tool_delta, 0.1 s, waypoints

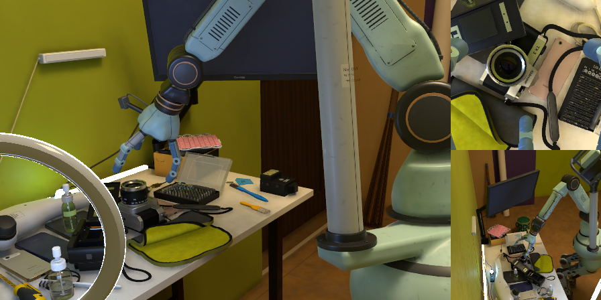R -198 322 1061, -45 87 21, 60 13 79, 125, tips 0 -71 147, 61 35 147, -61 35 147. Camera 466, -1 27 96, 100 3 0

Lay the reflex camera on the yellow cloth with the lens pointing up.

R495501503499496500502t500500499i500500500m500500500
